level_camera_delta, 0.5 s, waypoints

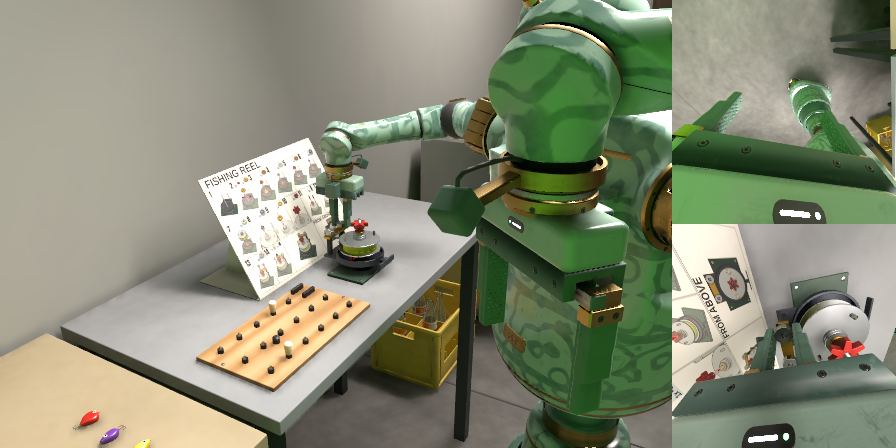R -10 568 1395, 0 100 0, 86 0 -51, 24. L 142 270 392, 0 100 0, -29 0 96, 110. Base. Camera 670, -1 38 92, 100 4 0

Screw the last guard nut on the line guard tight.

R500501500499619501487 L500500501 B500500500
